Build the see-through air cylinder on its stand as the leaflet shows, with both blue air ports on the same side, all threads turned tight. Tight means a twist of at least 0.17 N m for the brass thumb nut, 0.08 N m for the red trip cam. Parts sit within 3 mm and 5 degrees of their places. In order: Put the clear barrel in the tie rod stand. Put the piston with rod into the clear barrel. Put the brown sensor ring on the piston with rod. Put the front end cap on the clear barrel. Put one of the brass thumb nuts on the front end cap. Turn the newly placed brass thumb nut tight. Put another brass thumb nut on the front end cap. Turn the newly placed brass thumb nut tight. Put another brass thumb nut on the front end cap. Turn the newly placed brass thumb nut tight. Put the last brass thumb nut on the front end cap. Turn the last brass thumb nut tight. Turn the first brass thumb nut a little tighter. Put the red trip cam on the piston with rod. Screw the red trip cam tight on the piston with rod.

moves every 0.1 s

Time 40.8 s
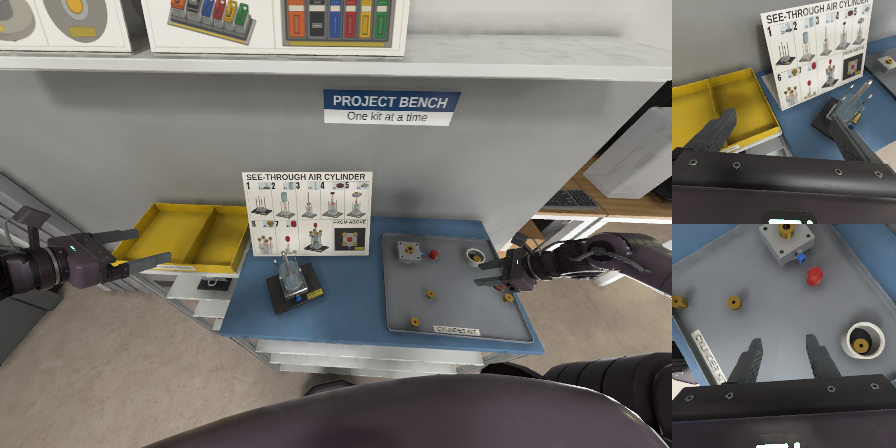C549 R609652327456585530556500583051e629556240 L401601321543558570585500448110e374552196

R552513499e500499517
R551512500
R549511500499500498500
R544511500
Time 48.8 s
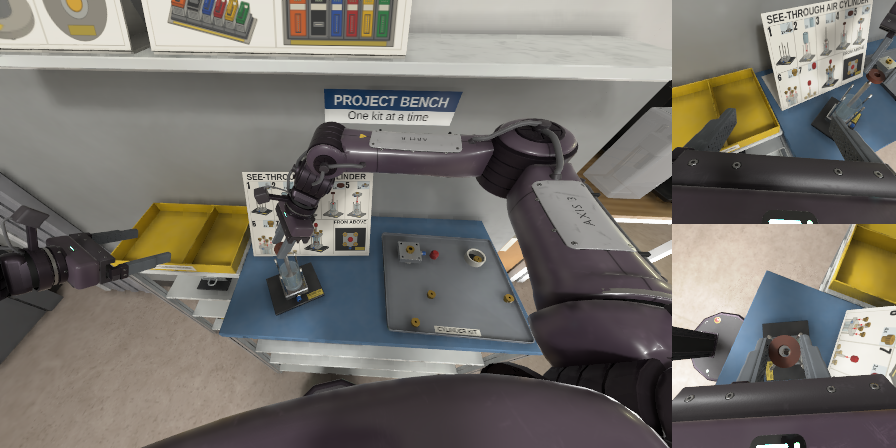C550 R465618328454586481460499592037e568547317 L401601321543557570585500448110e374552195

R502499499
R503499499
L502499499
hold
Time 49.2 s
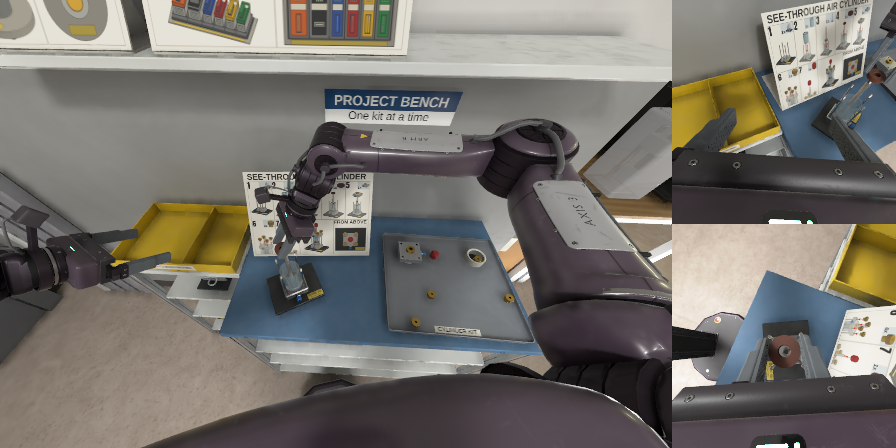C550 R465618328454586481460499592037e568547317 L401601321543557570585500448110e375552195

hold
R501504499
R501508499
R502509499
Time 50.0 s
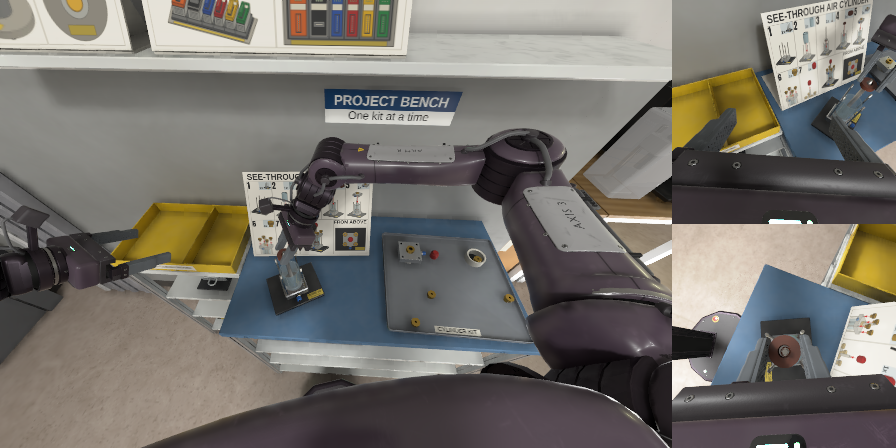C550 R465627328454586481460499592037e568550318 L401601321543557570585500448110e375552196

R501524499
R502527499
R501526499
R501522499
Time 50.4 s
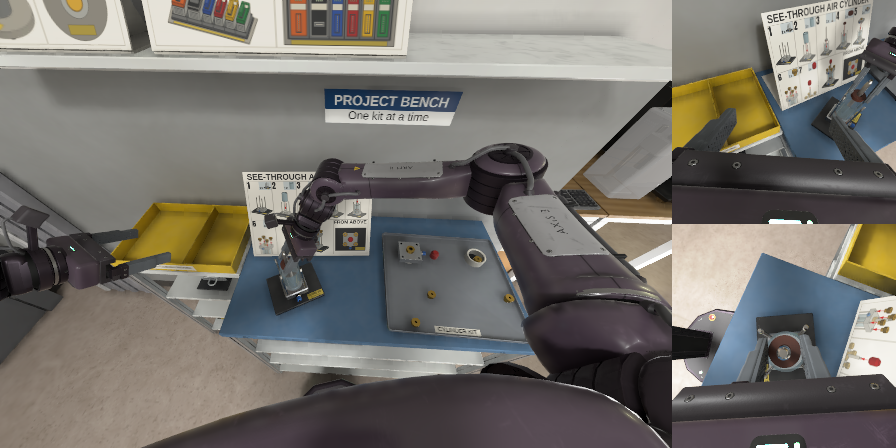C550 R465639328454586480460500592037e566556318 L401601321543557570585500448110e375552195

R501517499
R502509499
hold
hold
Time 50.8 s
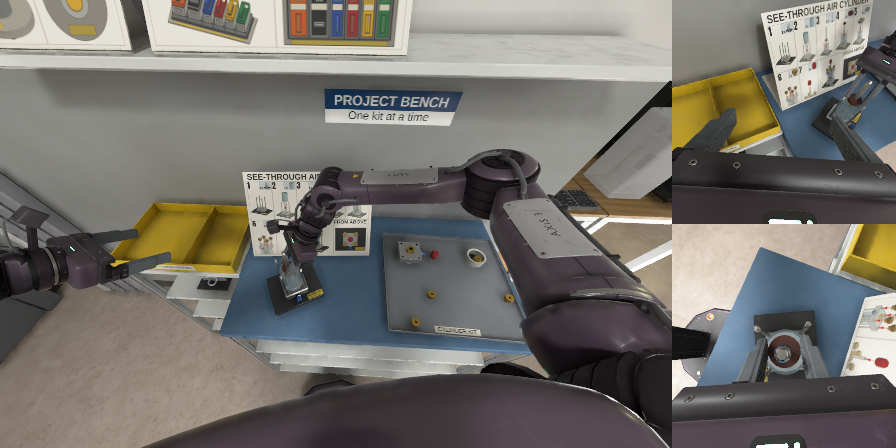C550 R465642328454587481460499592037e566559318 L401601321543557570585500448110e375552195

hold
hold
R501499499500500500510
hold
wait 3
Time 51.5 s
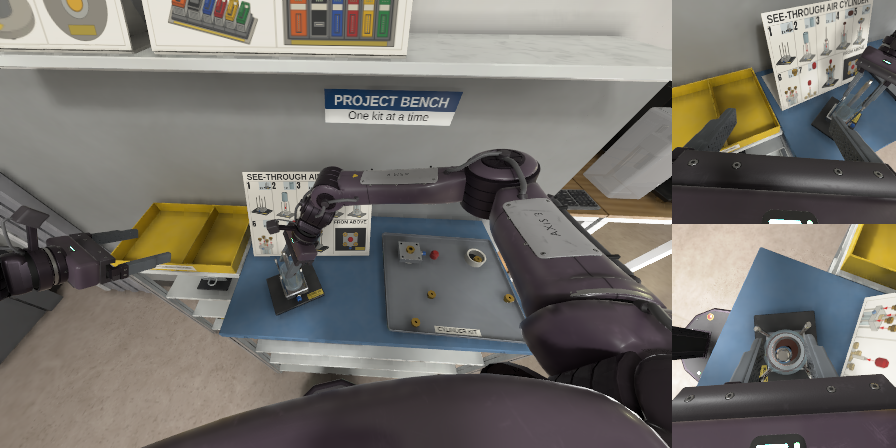C550 R465642328454587481460499592047e565559318 L401601321543557570585500448110e375552195

hold
R502495499
R503486500
R506479501499500500500
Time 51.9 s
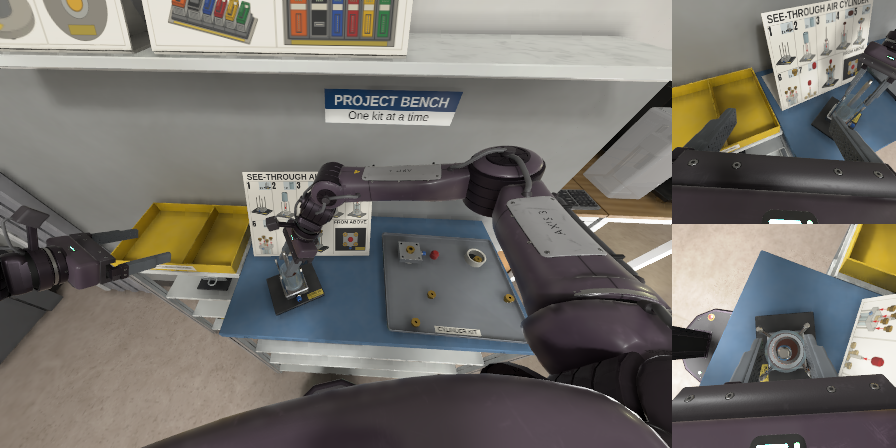C550 R466638328454586480460500592047e566557318 L401601321543557570585500448110e375552195

R510476503
R518476506
R528480509500501500500
R536486512500504501500
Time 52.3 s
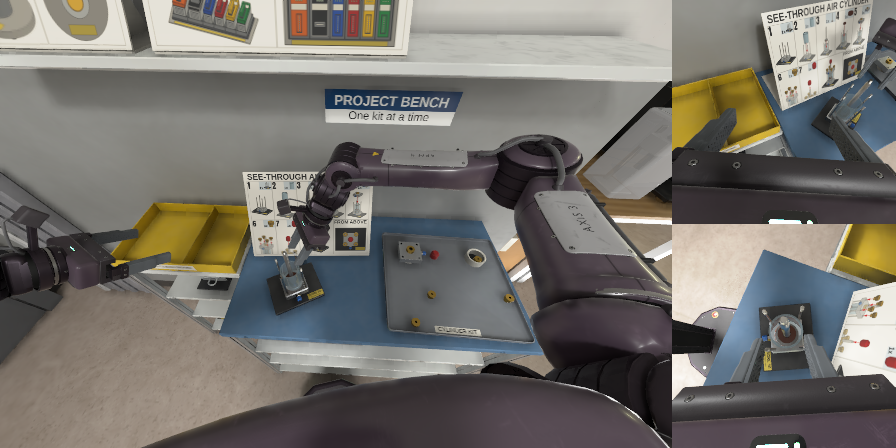C550 R475629332453586481462500592047e574552316 L401601321543557570585500448110e375552196

R543492512499506501500
R547496512499507502500
R549499512499508502500
R549502512499508502507
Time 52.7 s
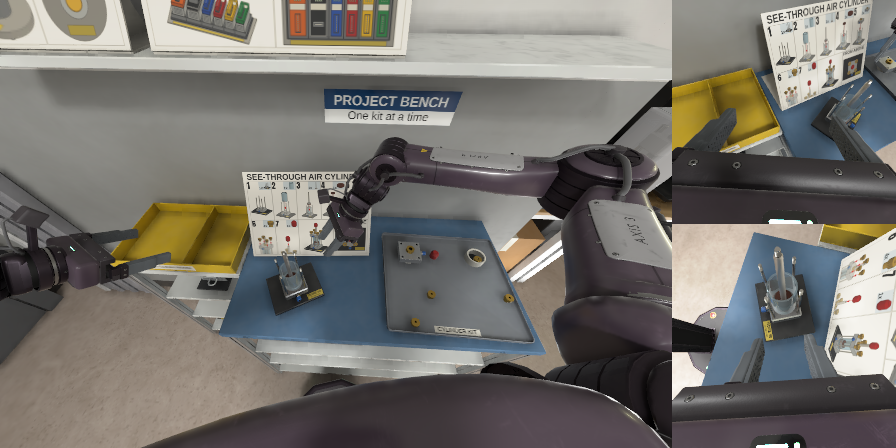C550 R495628338449585485473500596047e591552309 L401601321543557570585500448110e374552195

R548504512500508502500
R548508512500508502500
R548511512499508502500
R547514512499509502500e524502481
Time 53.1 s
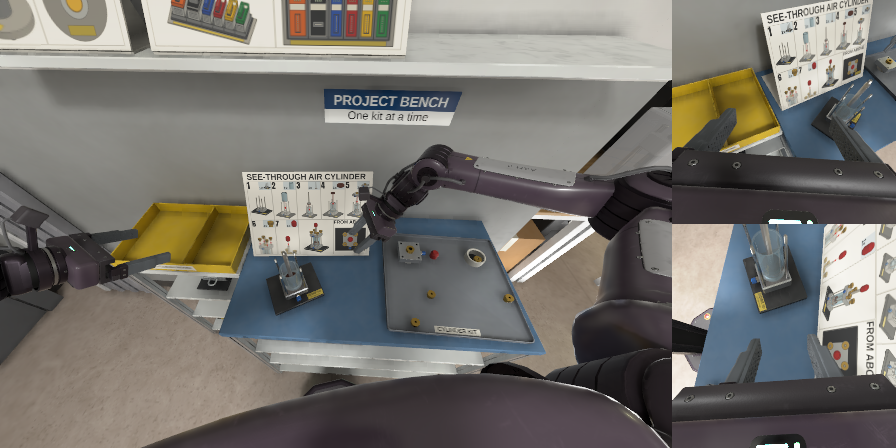C550 R516632343445583492485500599054e606554299 L401601321543557570585500448110e374552196

R547515512500509501500
R547515512500508502500
R547516512500508502500
R546515512500508502500
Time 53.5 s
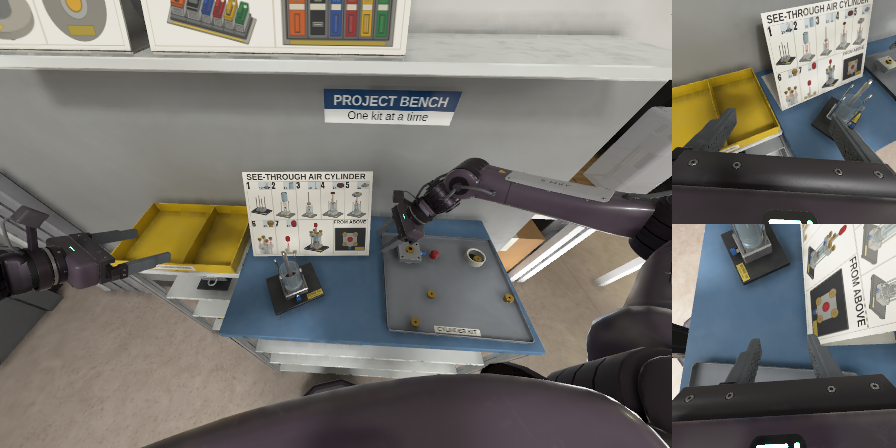C550 R537639349442581499498500600054e614555290 L401601321543557570585500448110e374552196

R546515512500508502500
R547516512500509502500
R547516512500509502500
R545515511500508501500
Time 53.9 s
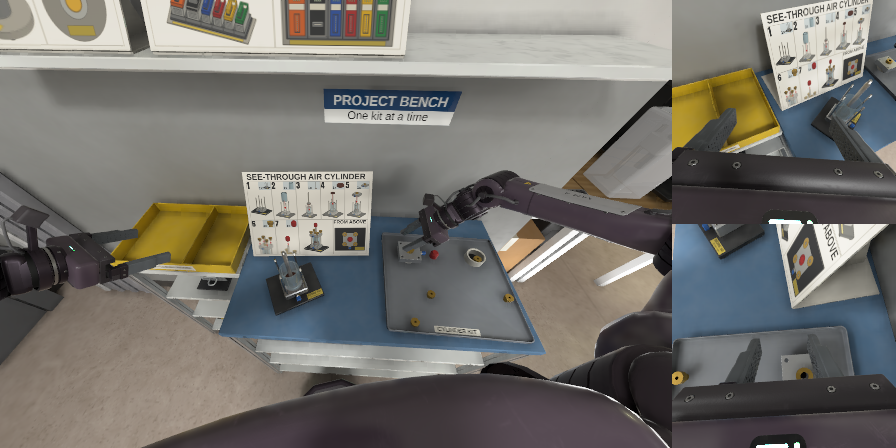C550 R557646354440579506511500599054e618557283 L401601321543557570585500448110e374552196

R542514511501507501500
R534511508501506501500
R524507506500505501500
R514504503500503501500
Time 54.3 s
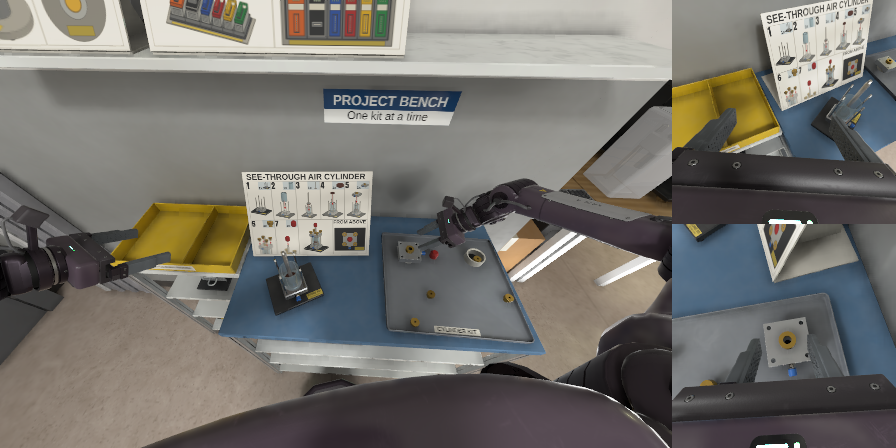C550 R571651358439578511519501598054e619558281 L401601321543557570585500448110e374552196

R505501501
hold
hold
hold
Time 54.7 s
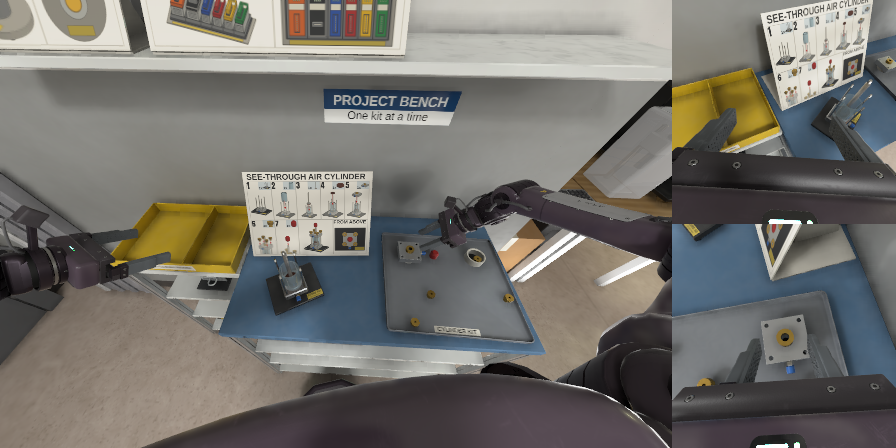C550 R571651358439578512519500598054e619559281 L401601321543557570585500448110e374552196

hold
hold
R499499498
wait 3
R495508500
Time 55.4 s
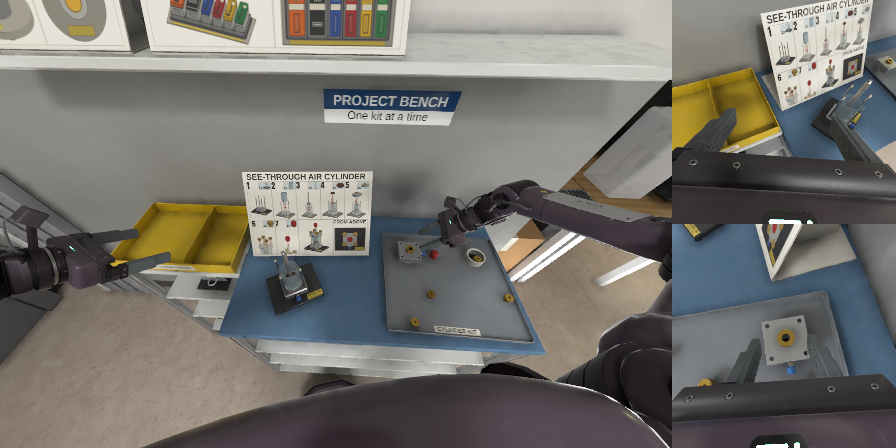C550 R571651358439578512519500598054e619559281 L401601321543557570585500448110e374552196

R490517501
R487523502
R488524502
R491521501e490505511
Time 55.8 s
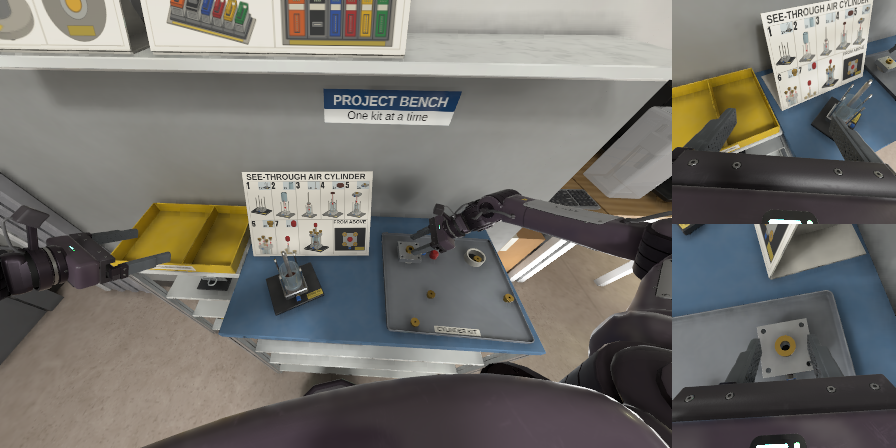C550 R566660359439578512519500598054e616563285 L401601321543558570585500448110e374552196

R495515500e493505509
R498507500e495503504
R500502499e498503502
Re498500501
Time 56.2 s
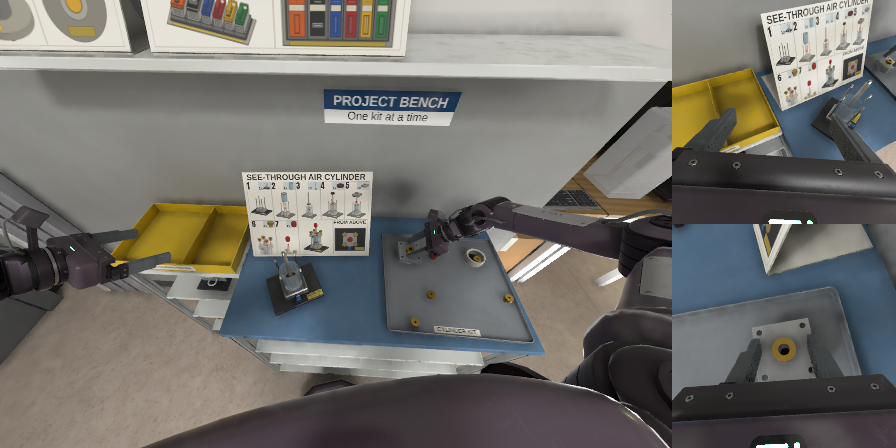C550 R565665359439578512519500598054e614564288 L401601321543557570585500448110e374552196

R500499498500501500460
R500499499500501500460
R500500499500500500460
hold
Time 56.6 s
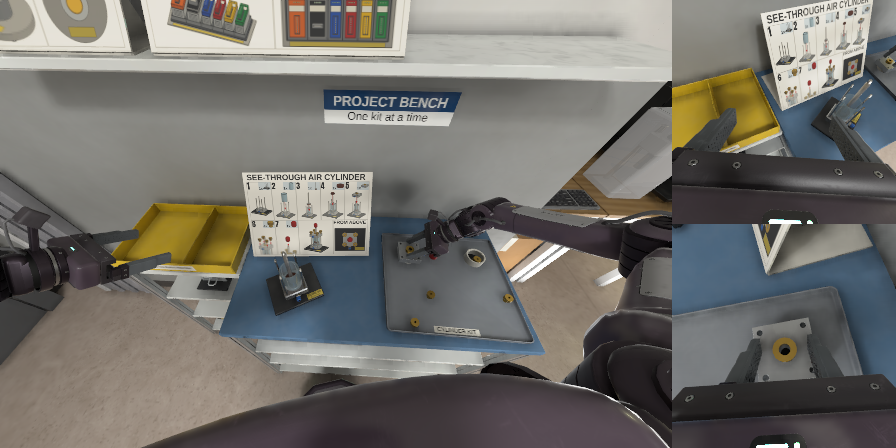C550 R565665359439578512520500598054e614564287 L401601321543557570585500448110e374552196

hold
hold
hold
R500499499500500500460
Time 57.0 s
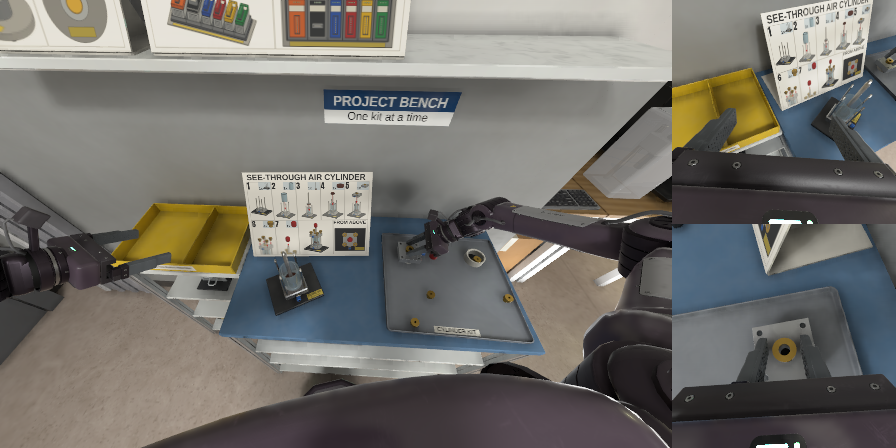C550 R565665359439578512520500598030e614564288 L401601321543557570585500448110e374552196

R500499499500500500463
hold
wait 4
R500490499
R498481498
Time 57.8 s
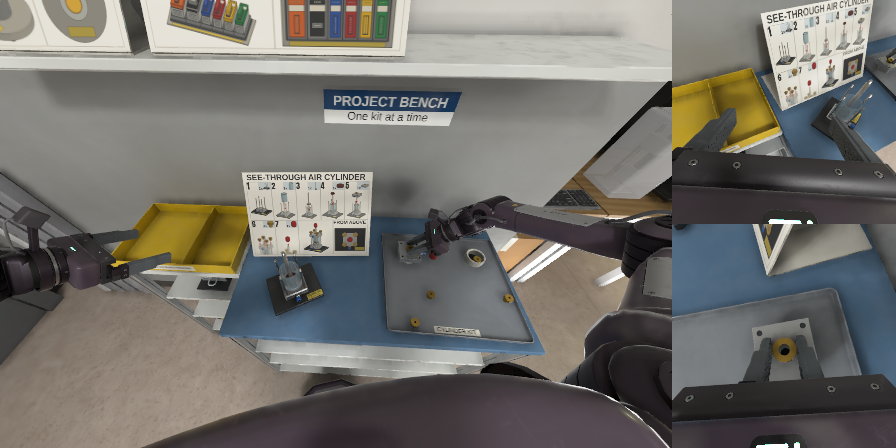C550 R564663359439578512520500598028e615563287 L401601321543558570585500448110e374552195

R490475497501503500500
R482474493500507500500
R472473489500509500500
R464472488500511500500
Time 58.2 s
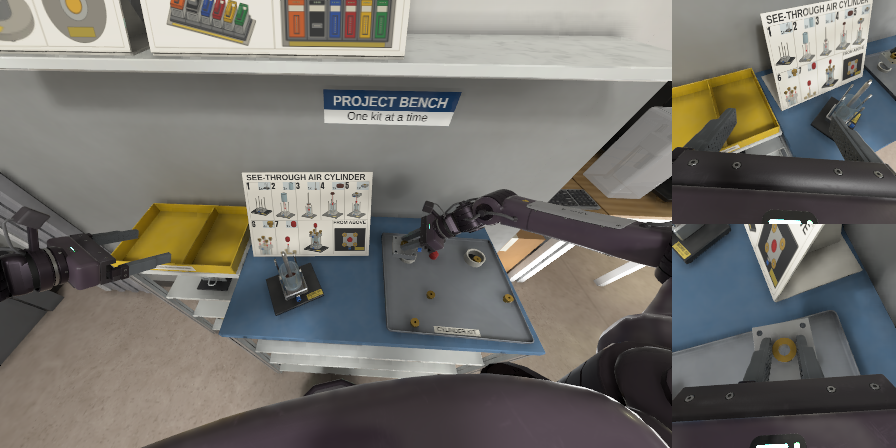C550 R555652356441579519531500595028e619560281 L401601321543557570585500448110e374552196

R461471488500512501500
R461471488500513501500
R461472487500513501500
R461471487500512501500
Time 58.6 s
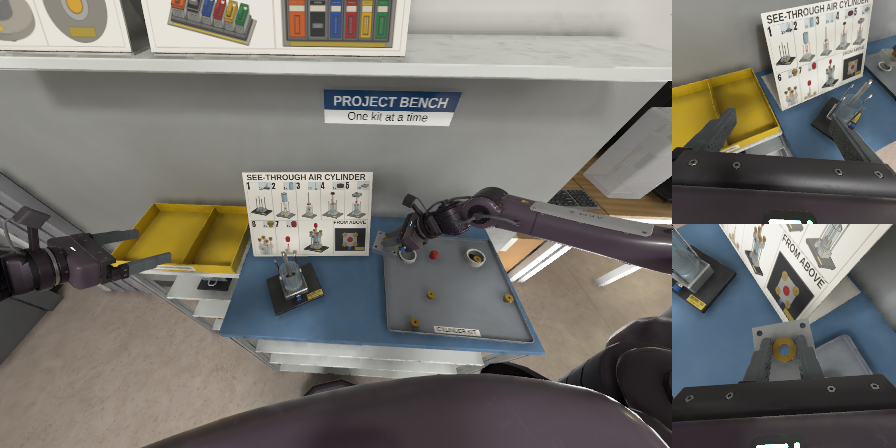C550 R537640351446578530549500587028e621558277 L401601321543557570585500448110e374552196

R461471487500512500500
R461472487500512500500
R461472488501513500500
R462472488500513500500e482495527
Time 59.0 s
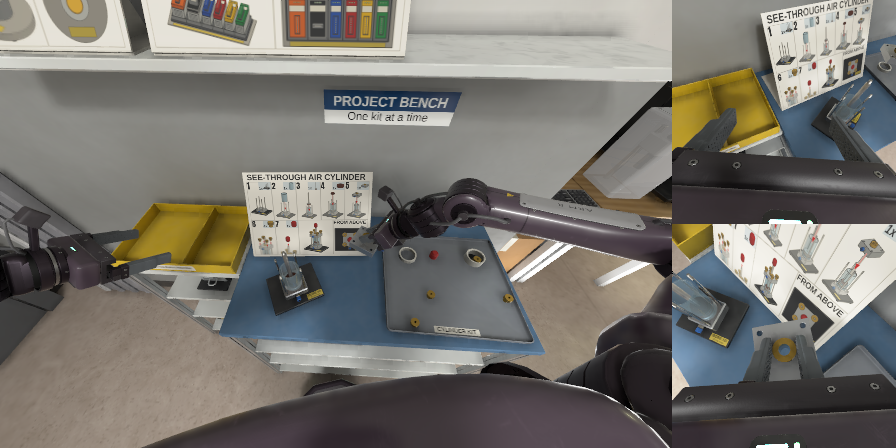C550 R520628347453579541565500576028e619558283 L401601321543557570585500448110e374552196

R462471487500512501500
R462471487500512501500
R461474487500513500500
R460476487500513500500
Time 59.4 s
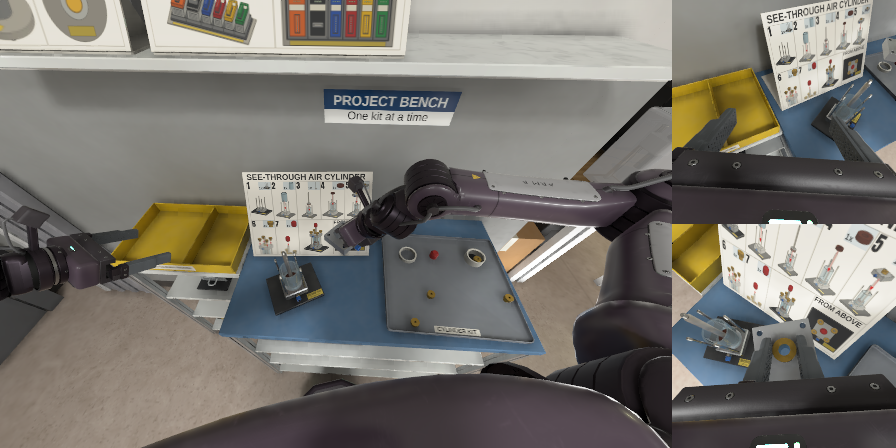C550 R502616342461578549578500562028e606554298 L401601321543557570585500448110e374552196

R458480486500513500500e439485545
R456485486500514500500e427476540
R455491485500514501500e420465530
R455496485500513501500e417459517
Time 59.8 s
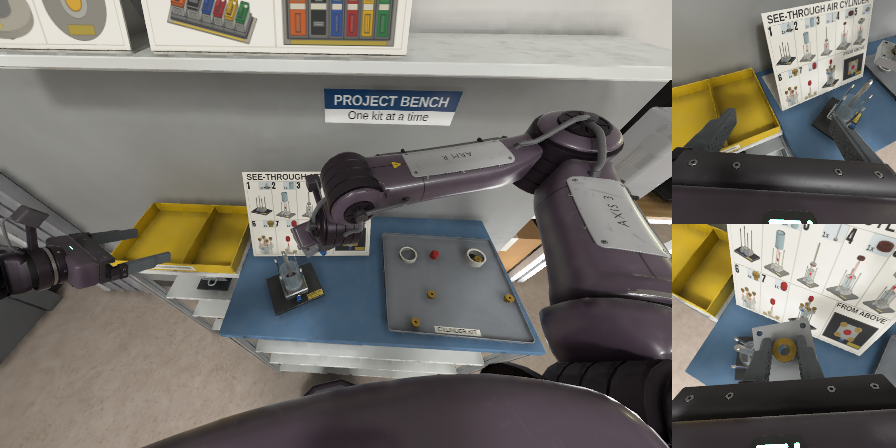C550 R483611336472578555589500545028e577543315 L401601321543557570585500448110e374552195

R459499485500512500500e419460504
R464499486500511500500e427464493
R473499489500508501500e447474489
R484499493500505501500e465482489
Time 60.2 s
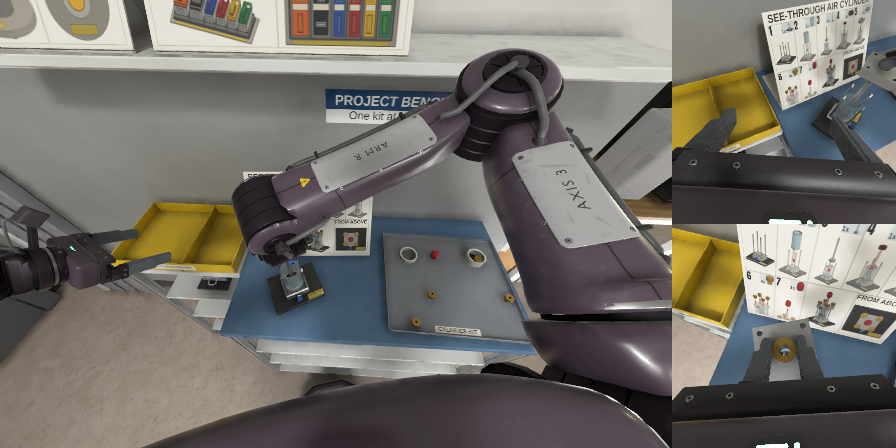C550 R468611332480578559595500532028e547528314 L402601321543557570585500448110e375552196

R494499496500503501500e482492494
Re494498498
R502499499
hold
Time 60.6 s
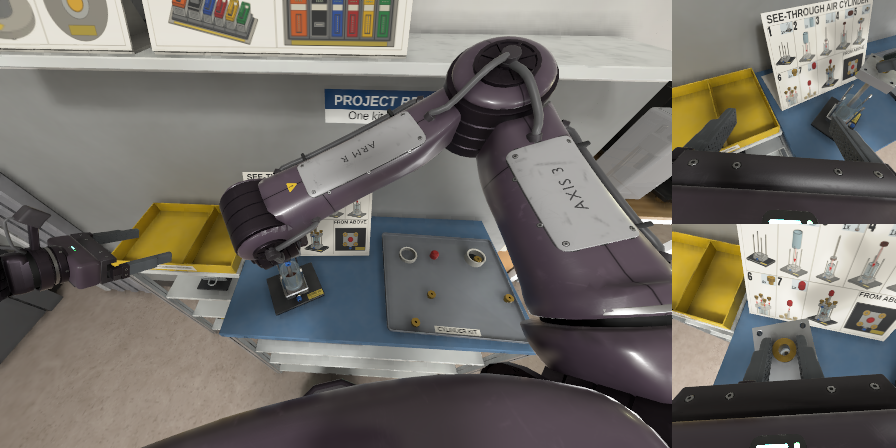C550 R467611331481578559595501530028e542526312 L402601321543557570585500448110e375552196

hold
hold
R501503499500500499500e496499499
R502507499e494498498
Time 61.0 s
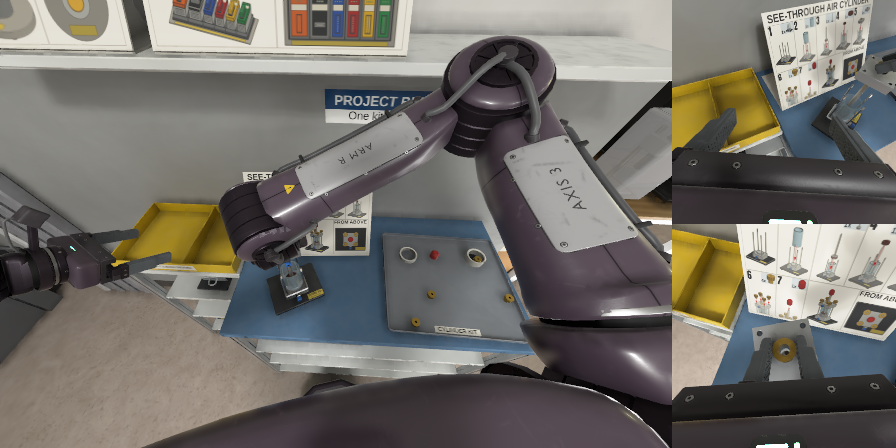C550 R467613331482579559595500530028e542525312 L401601321543557570585500448110e375552196

R502508499e493497497
R501507499e493497497
R501508499e494502499
R502512499e494507501
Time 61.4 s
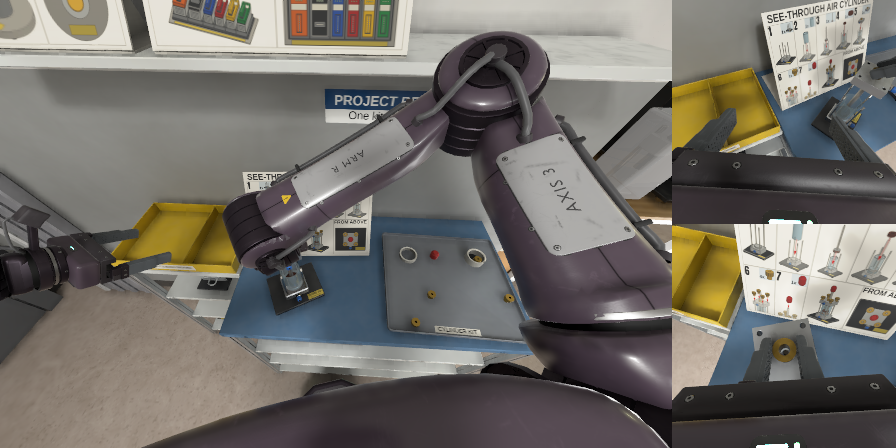C550 R467617331482578559595500530028e539525312 L401601321543557570585500448110e375552196

R502518498
R502521498
R501520499
R501516499
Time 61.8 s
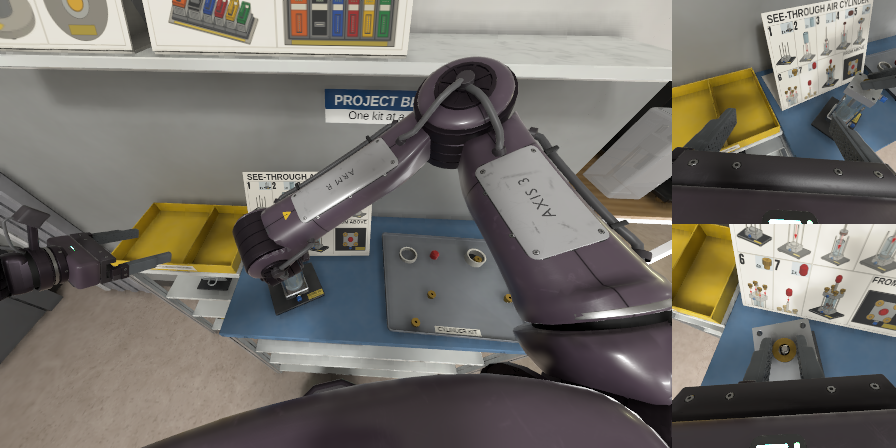C550 R467627331482579559595500530028e537530313 L401601321543557570585500448110e375552196

R502509498
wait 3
R501498499
hold
R502498499
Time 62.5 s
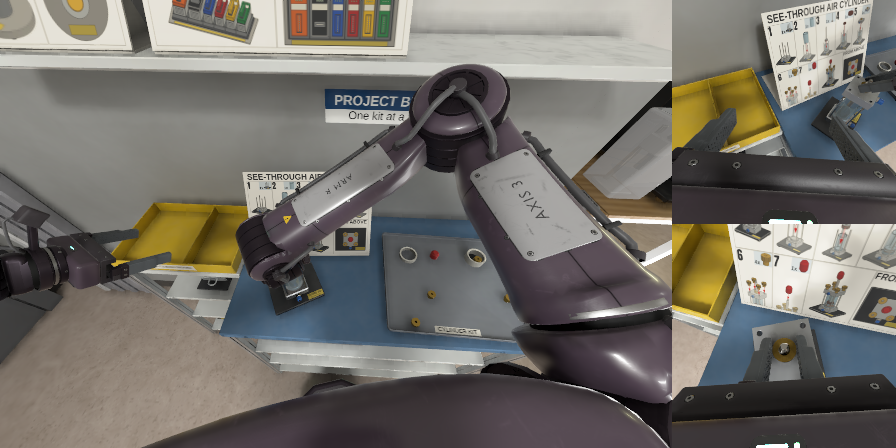C550 R467628331482579559595500530028e536531313 L401601321543557570585500448110e375552196

hold
hold
hold
R502500499
R502502499501500501500
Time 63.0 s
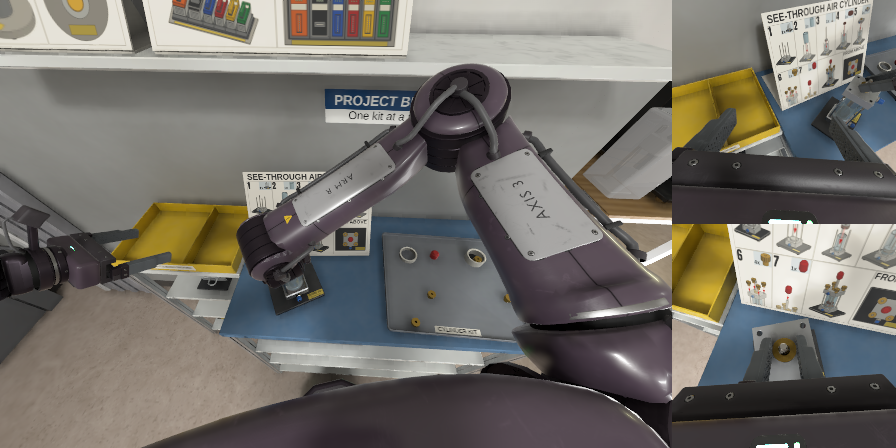C550 R467628331482579559595500530028e537531313 L401601321543557570585500448110e375552196

R502503499
R502503499
R501503499
R501503499
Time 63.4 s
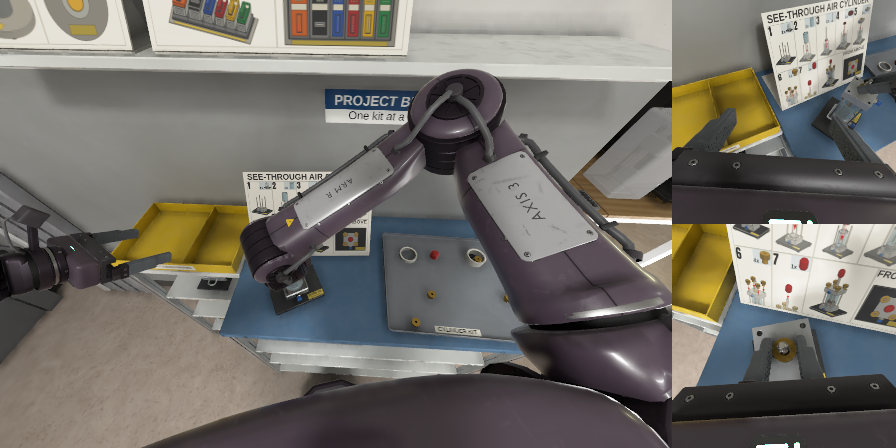C550 R467631331481578560595500530028e536533314 L401601321543557570585500448110e375552196

R502504499
R502504499
R501503499
R501503498
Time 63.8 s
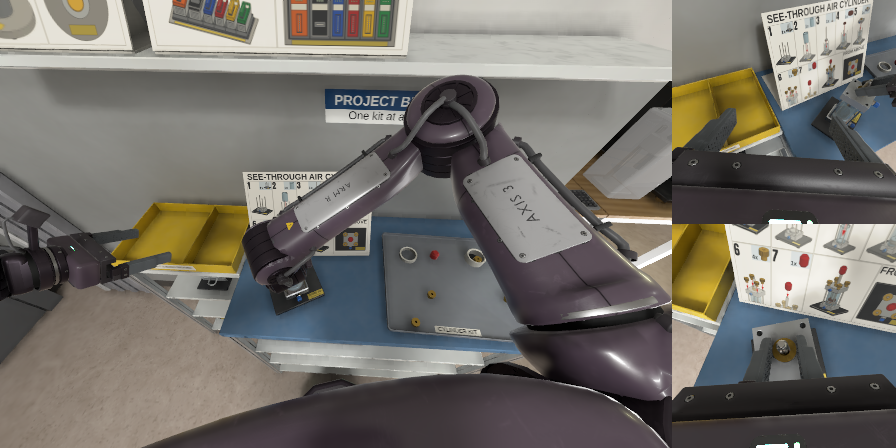C550 R467633331481578560595500530028e536534314 L401601321543557570585500448110e375552196

R501504499
R501505499
R501507499
R501509499
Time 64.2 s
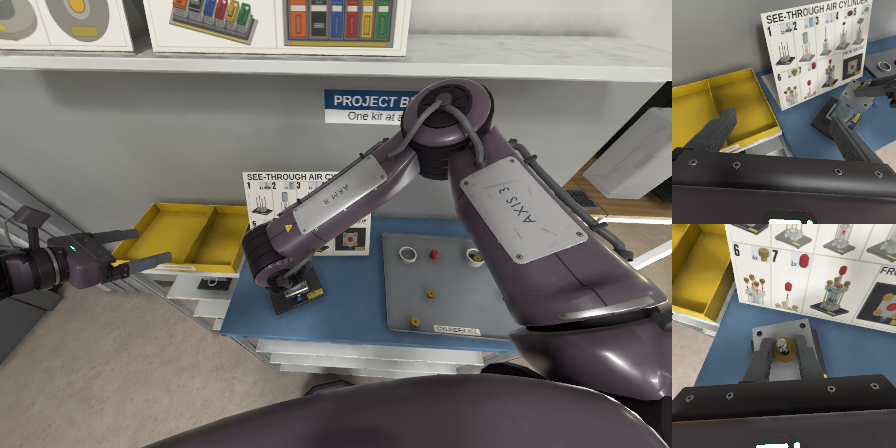C549 R467633332481577561595500530028e535535315 L401601321543557570585500448110e374552197

R501499499499500500500
hold
hold
hold
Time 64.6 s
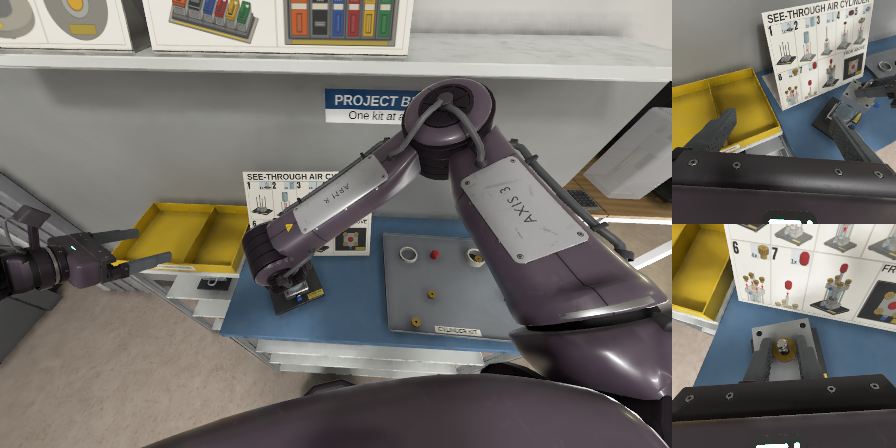C550 R467634331481578560596500530028e536535314 L401601321543557570585500448110e375552196

hold
hold
R502499499
R502502498
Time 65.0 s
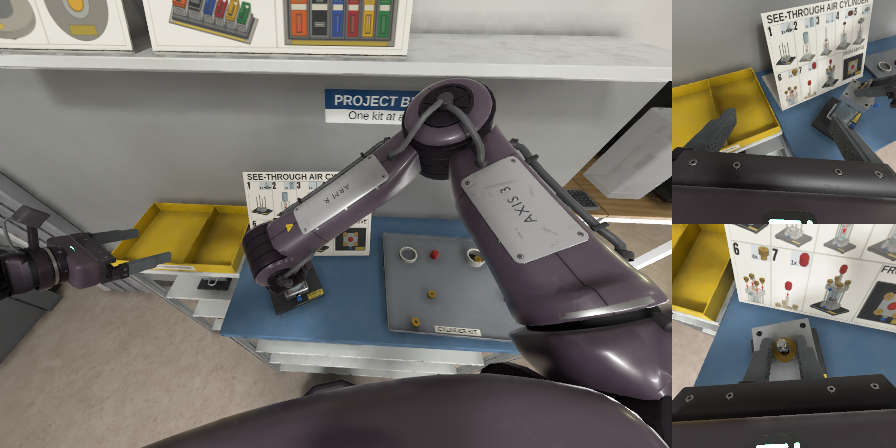C550 R467633332481578560595500530028e535535314 L401601321543557570585500448110e375552196

R501504498
R501504498
R502504498499499500500
R502504498
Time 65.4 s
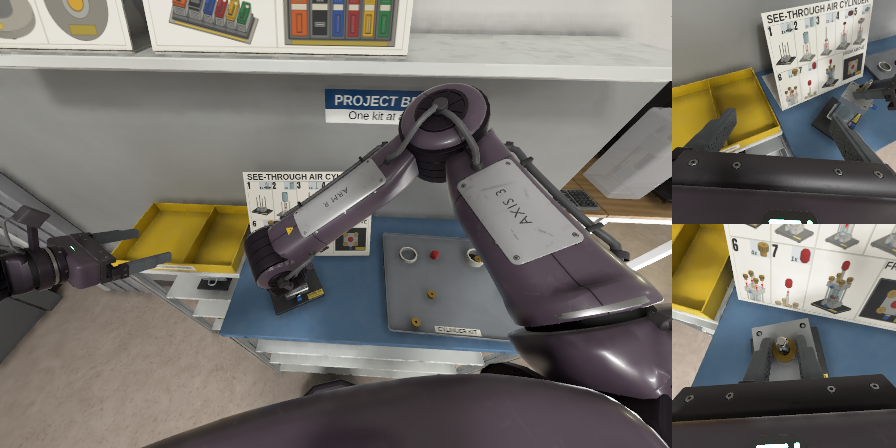C550 R467636331481578560595501530028e535536314 L402601321543557570585500448110e375552196

R502504498
R501504498
R501502499
R501500499
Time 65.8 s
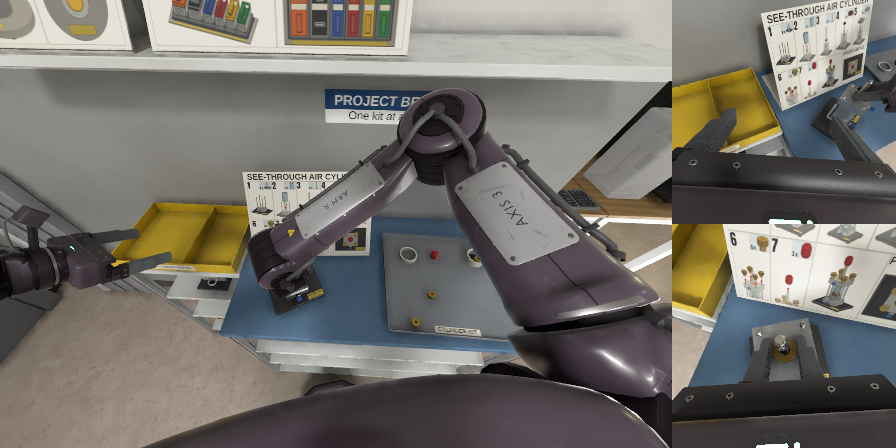C550 R467638331480578559595501531028e535538314 L402601321543557570585500448110e375552196

hold
hold
R502500499500500499514
hold
R502500499499500500500
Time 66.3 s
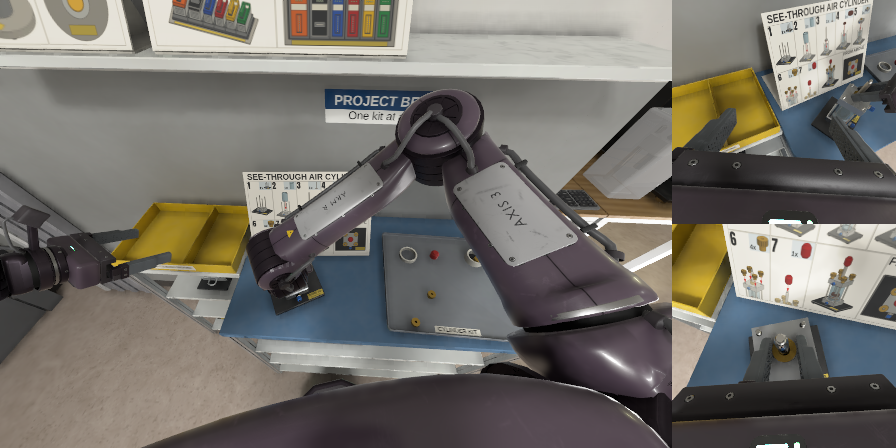C550 R467638331481578560595500531031e534538314 L401601321543557570585500448110e375552196

hold
R501499499
hold
R501495498
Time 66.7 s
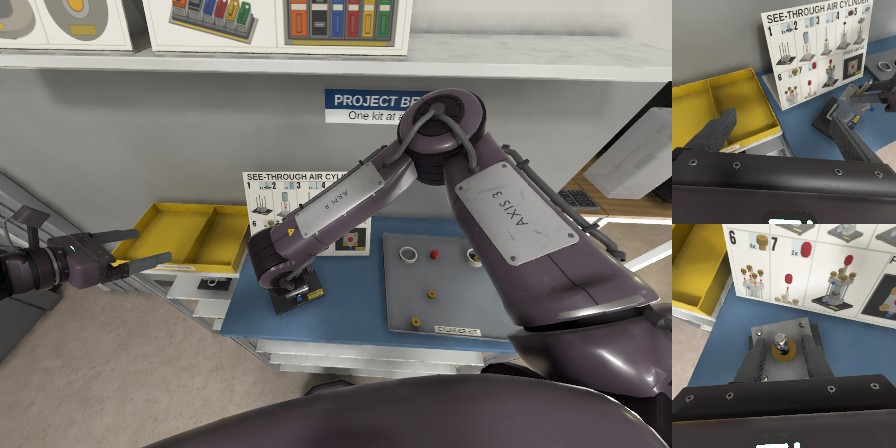C550 R467638331481579559595500531042e535538314 L401601321543557570585500448110e375552196

R502488495
R505482489
R508480482
R512482481
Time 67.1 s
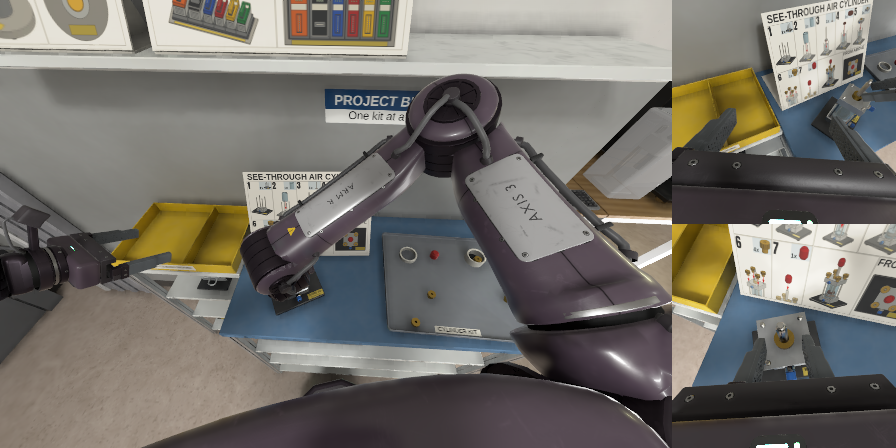C550 R469630326481579559595500531042e536534314 L402601321543557570585500448110e375552196

R518487485500501500500
R528492491499503499500
R539496496498504499500e525491503
R547500500497504499504e535494504
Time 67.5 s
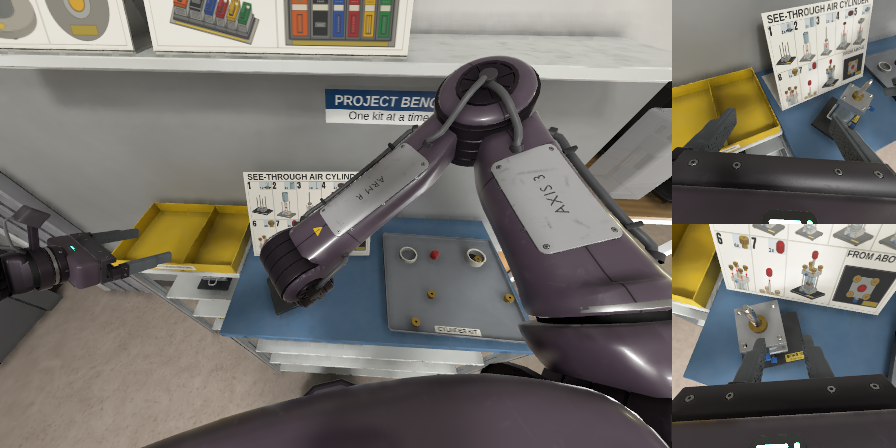C550 R483628323484580558596500527042e543530314 L402601321543557570585500448110e375552196

R551505503497504499500e540496503
R550512506498504499500e542503503
R547518509498504499500e543509502
R544522509497504499500e544510499
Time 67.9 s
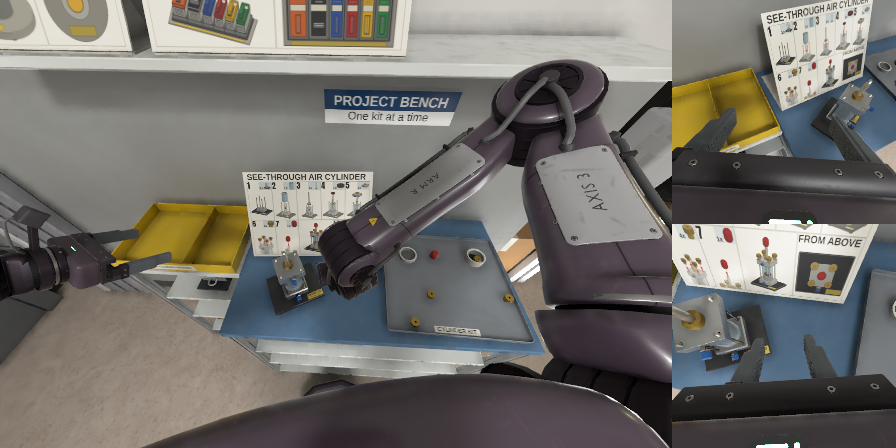C550 R504634326488582555598500521046e562531315 L401601321543557570585500448110e374552196

R544523507498503500500e550518496
R544523500498503500500e559531492
R545521492498503500500e565539484
R545519483498503500500e565539475
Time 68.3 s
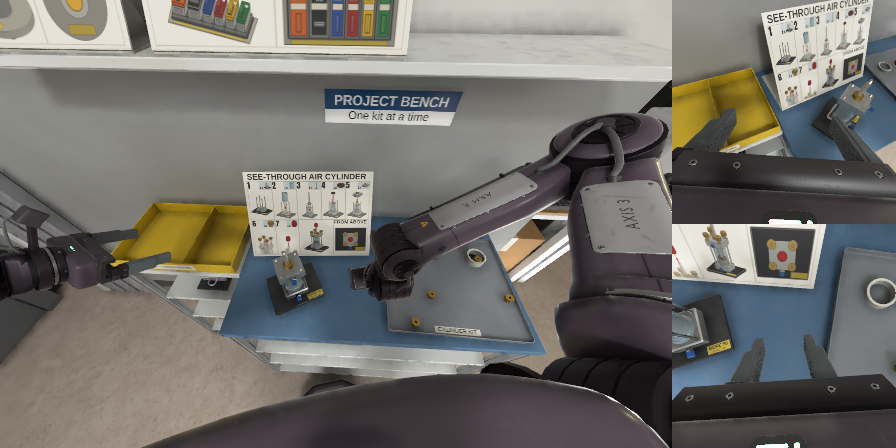C550 R523644324491584553599501516046e587543311 L401601321543557570585500448110e374552196

R542517475498503500500e561536465
R538515472e558530455
R534513472499501500500e555521444 Le498499504
R531511473499502500500e550513437
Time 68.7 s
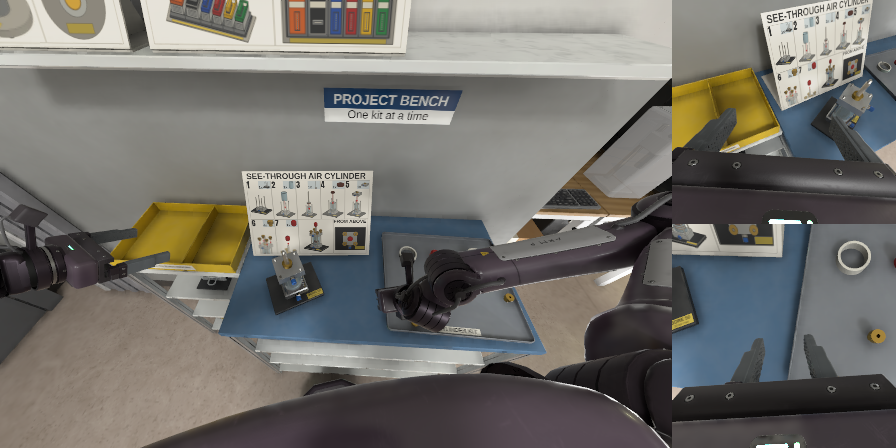C550 R538650313493586551599501513046e613556291 L401601321543557570585500448110e374552196

R529510476e541505434
R527510477499501500500e531503437
R528509477499501500500e521500442
R530511476499501500500e514496450
